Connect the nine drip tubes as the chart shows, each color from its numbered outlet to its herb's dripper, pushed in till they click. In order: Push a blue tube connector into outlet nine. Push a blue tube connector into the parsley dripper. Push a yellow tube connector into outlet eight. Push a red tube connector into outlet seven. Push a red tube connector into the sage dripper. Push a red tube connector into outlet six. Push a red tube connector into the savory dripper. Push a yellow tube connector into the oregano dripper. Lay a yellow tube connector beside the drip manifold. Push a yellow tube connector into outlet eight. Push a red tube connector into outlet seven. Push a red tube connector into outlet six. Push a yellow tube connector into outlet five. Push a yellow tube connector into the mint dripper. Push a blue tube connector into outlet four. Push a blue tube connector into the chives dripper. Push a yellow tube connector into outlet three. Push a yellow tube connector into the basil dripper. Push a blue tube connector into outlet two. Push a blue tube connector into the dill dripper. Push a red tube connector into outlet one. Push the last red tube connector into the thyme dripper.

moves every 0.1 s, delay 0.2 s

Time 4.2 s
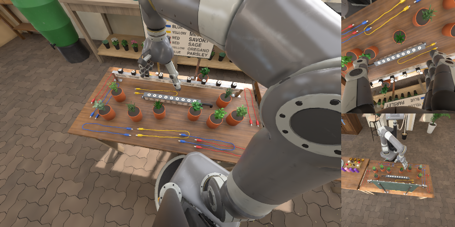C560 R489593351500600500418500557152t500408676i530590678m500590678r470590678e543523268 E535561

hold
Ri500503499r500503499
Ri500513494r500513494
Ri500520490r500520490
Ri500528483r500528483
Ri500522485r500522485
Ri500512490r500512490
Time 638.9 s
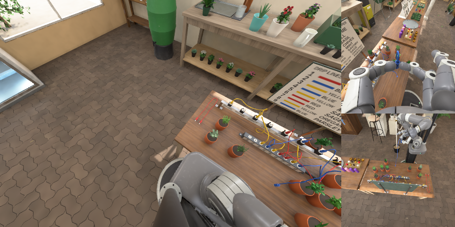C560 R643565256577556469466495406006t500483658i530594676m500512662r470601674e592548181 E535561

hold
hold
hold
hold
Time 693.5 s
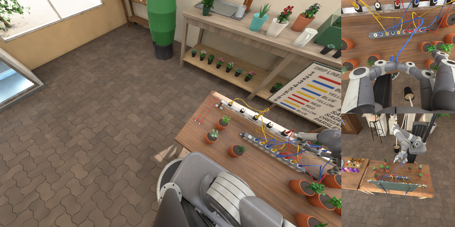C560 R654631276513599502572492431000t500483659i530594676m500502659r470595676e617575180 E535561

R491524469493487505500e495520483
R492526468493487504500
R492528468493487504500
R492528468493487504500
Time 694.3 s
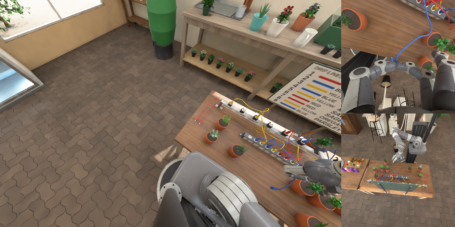C560 R646654248505599488594491468000t500483659i530594676m500502659r470595676e610594164 E535561

R498526494498496500500e502525496
R499526499499498500500e505526499
R500526503500498500500e505523501
R500525506e506524502
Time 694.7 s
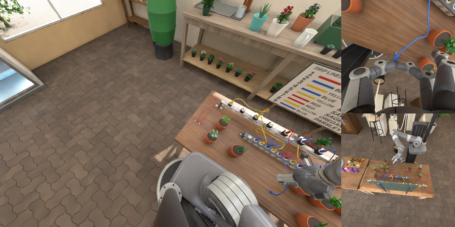C560 R645666244505599485597491476000t500483659i530594676m500502659r470595676e610604162 E535561

R500524507501499500500
R501523510503499499500
R502522512504499499500
R502522513504499499500e502533503
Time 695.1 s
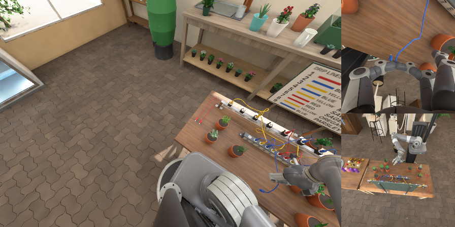C560 R645675247505599486597492477000t500483659i530594676m500502659r470595676e612612162 E535561

R502522513504500498500
R502522513504500498500
R502520514505499499500
R502519514505499499500e497532504
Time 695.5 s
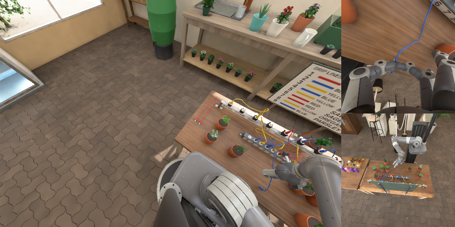C560 R647687253507599493597491478000t500483659i530594676m500502659r470595676e613628165 E535561

R502519512504500498500e496532505
R502518512504500498500e496529506
R502517513504500499500e496526506
R502517513504500499500e496526508
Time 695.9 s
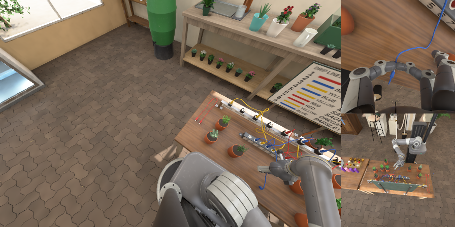C560 R648695259509600499597491478000t500483659i530594676m500502660r470595676e612641167 E535561

R502517512504500499500e495522506
R501516511503499499500e497513503
R501514510503499499500e499506502
R501509508
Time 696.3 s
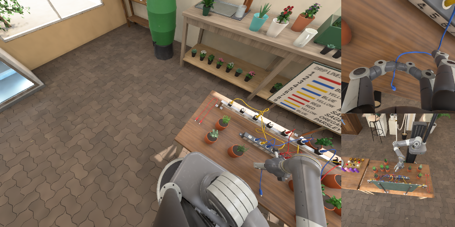C560 R648701264509600504597492478000t500483659i530594676m500502660r470595676e611648169 E535561

R500505504502500499500
R500502502
hold
hold
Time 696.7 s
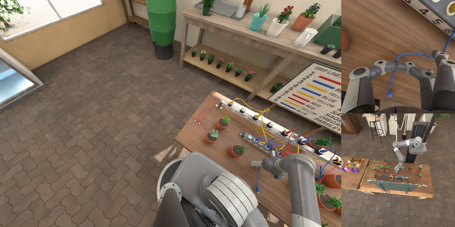C560 R649705267510599507597491478000t500483659i530594676m500502660r470595676e611651170 E535561

hold
hold
hold
hold
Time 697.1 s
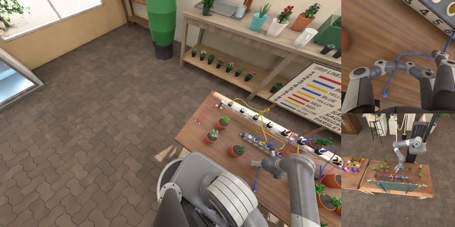C560 R649705267510599507597491478000t500483659i530594676m500502660r470595676e610651170 E535561

hold
hold
hold
hold
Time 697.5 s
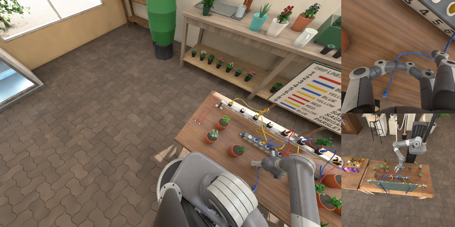C560 R649705267510599507597491478000t500483659i530594676m500502660r470595676e610651170 E535561

hold
R501501502
R502502505
R503503509
R503504511
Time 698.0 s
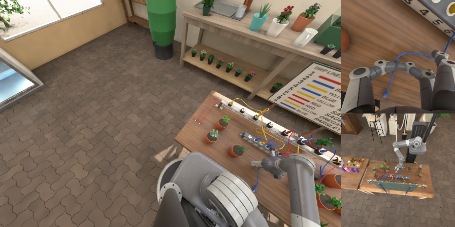C560 R649705268511599507597491478000t500483659i530594676m500502660r470595676e611651170 E535561

R503504509
R502503507e504504507
Re501504504
hold
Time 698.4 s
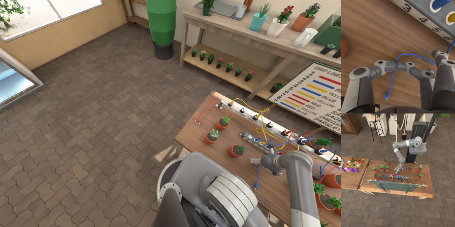C560 R650707271510599507597491478000t500483659i530594676m500502660r470595676e614651173 E535561

hold
hold
hold
hold
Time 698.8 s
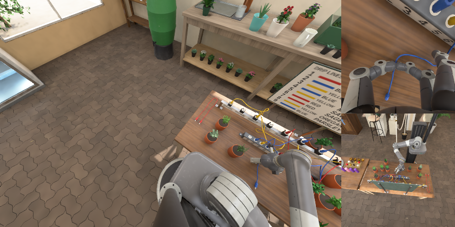C560 R651707272510599507597491478000t500483659i530594676m500502660r470595676e614652175 E535561

Rm500478484
Rt500511492i500508496m500488489r500507497
Rt500500496i500517491m500506497r500520489
Rt500493499i500525485m500519500r500522486
Rt500491500i500517489m500520501r500522484
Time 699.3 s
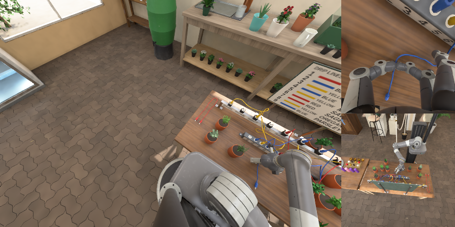C560 R651707272510599507597491478000t500483659i530598675m500503659r470599675e614652174 E535561

Ri500515489m500518503
Rt500496501m500507501
hold
R500499500m500499500
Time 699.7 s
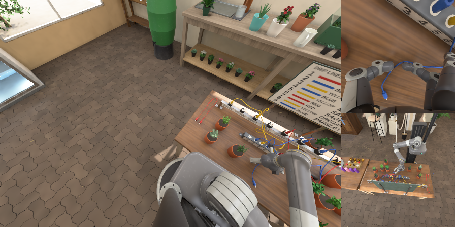C560 R651707272510599507597491478022t500477657i530619662m500522660r470622659e614652174 E535561

R500496500
R500491500
R500484500e506486499
R499479498498501500500e510479500
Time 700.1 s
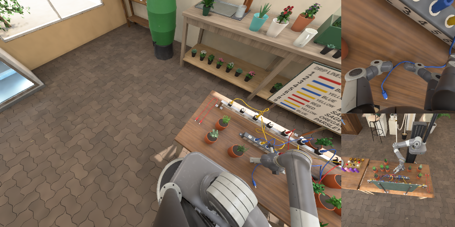C560 R651706272510599507597491478025t500475658i530624657m500523660r470624657e614652174 E535561

R496479494495503501500e514468500
R494479490492505502500e518457502
R493481485489507502500e519449505
R491483482486509503500e520443510
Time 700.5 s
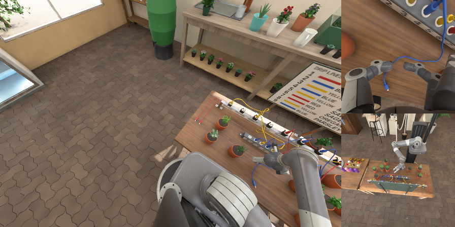C560 R650699271510599503597491476025t500475658i530624657m500523660r470624657e618642174 E535561

R490484480485510504500
R490484480485510504500
R490487480485511505500
R490491480485511505500e510456521
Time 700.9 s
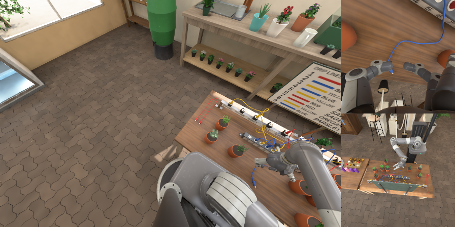C560 R646691263506598484593489466025t500475658i530624657m500523660r470624657e626619177 E535561

R490501480485511506500e509469519
R490510480486512506500e509480520
R490517480487513506500e509490518
R490522480488513506500e509498516
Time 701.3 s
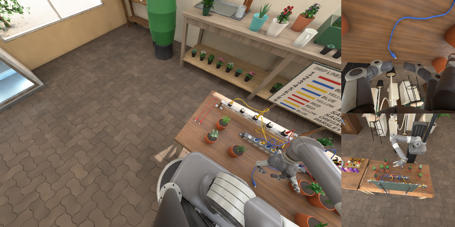C560 R640688253493592461586486452025t500475658i530624657m500523660r470624657e631598187 E535561

R491524482489512506500e509504514
R493522485491510505500e507509509
R495517490495506503500e504509505
R497512495497503502500e503507503
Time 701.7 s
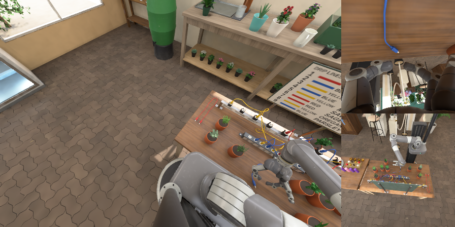C560 R636696245479583449578484440025t500475658i530624657m500523660r470624657e634598192 E535561

R499506498e502504502
Re500501499
hold
hold
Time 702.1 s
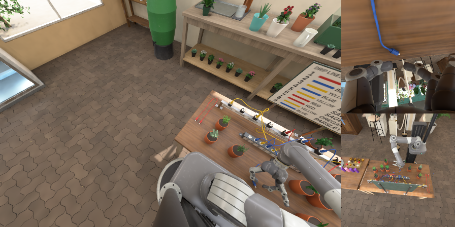C560 R635702242472579446575483436025t500475658i530624657m500523660r470624657e635602193 E535561

R499501501500496500500
R499502501500492500500
R498503502501487499500
R498504503501483499500
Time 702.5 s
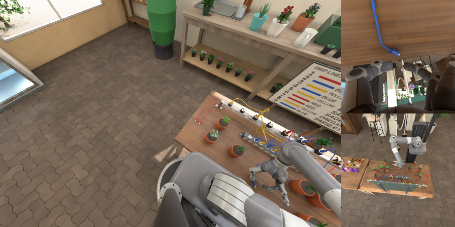C560 R635702242474580446576483438025t500475658i530624657m500523660r470624657e635602194 E535561

R498505503501482499500e502510501
R498505503501482500500e502512501
R498505502501482500500e501511499
R498505502501482499500e500512498
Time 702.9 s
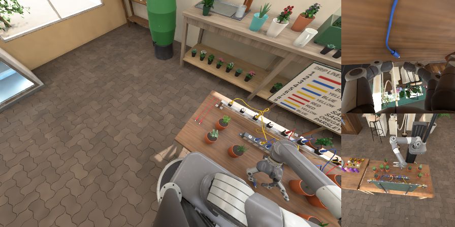C561 R634703243487580442589483457025t500475658i530624657m500523660r470624657e636604195 E535561

R498505502501482499500
R499505502501483500500
R498509502501487500500
R499512501500492500500
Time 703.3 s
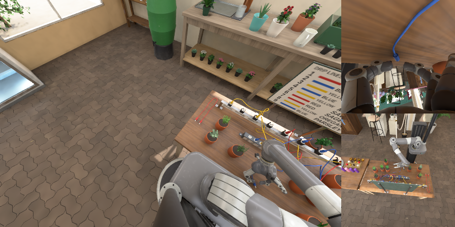C560 R634706244504581442597483483025t500475658i530624657m500523660r470624657e637609194 E535561

R499511500500496500500e500514498
R500507500
R500503500
R500502500
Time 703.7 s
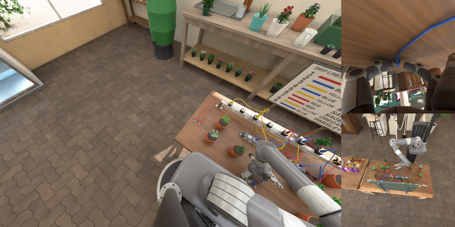C561 R634711244512582444599483497025t500475658i530624657m500523660r470624657e636615193 E535561

hold
hold
Rt500503501m500496500
Rt500504501m500495500
Rm500495500
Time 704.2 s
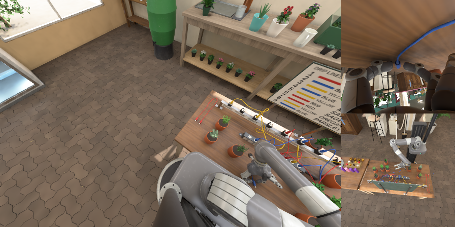C560 R634711245512582444599483497024t500476657i530624657m500523660r470624657e636616193 E535561

Rt500503500m500495500
Rt500503500m500495500
Rm500495500
Rt500503501m500495500
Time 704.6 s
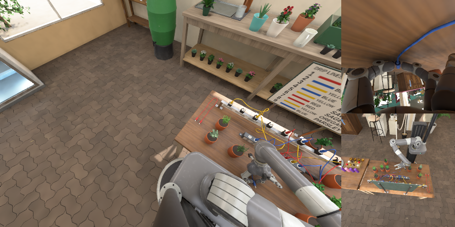C560 R634711245512582444599483497014t500480657i530624657m500517660r470624657e636616193 E535561

Rt500503501m500495500
Rt500499501m500499500
Rt500504498i500497502m500491495r500497503
Rt500509494i500494505m500483489r500494505
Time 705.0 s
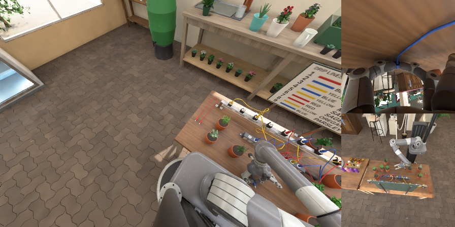C560 R634711245512582444598483497008t500482658i530624657m500513661r470624657e637616193 E535561

Rt500514492i500493506m500477484r500493506
R500500499t500513492i500492506r500492506
R500498499t500515492i500492506m500475484r500492506
R500495500t500513492i500492506m500477485r500492506
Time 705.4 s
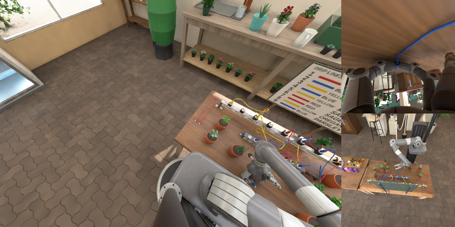C560 R634711245512582444598483497007t500482657i530619662m500513660r470619662e636616193 E535561

R500488501t500510494i500492505m500482489r500492505
R500481501502501500500t500507496i500492505m500487492r500492505e497484496
R501471502504503500500i500492505r500492505e493479489
R501464502505505500500i500492505r500492505e490475486
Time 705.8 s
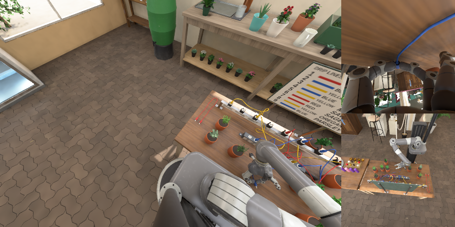C561 R634707245512582444598483496007t500482658i530608669m500513661r470609669e636613193 E535561

R502461503506506500500i500492504m500486492r500492504e487474483
R502462503507506501500t500509495i500495502m500484490r500493503e485475483
R502471502505505501500t500511494i500497501m500482488r500495502e489481488
R501482502503504500500t500512493i500497501m500479487r500497502
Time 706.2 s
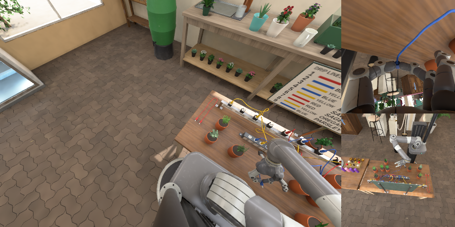C561 R634692246509587451598483488007t500482658i530599675m500513661r470599674e632603187 E535561

R501492501t500513492m500477485r500498501
Rt500510494i500496502m500482488r500497501
Rt500507496i500495502m500487492r500496501
Ri500497501r500498501
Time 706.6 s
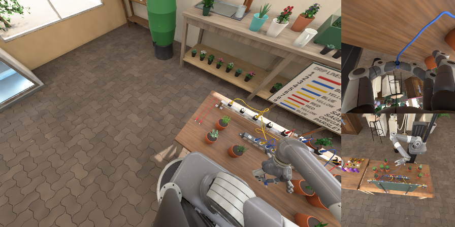C560 R635685247507589454597484483007t500482658i530596676m500512661r470595676e628597183 E535561

R500499501i500499500r500501500
R502495502502501500500i500502499
R504489504504503500500
R506481506507506499500
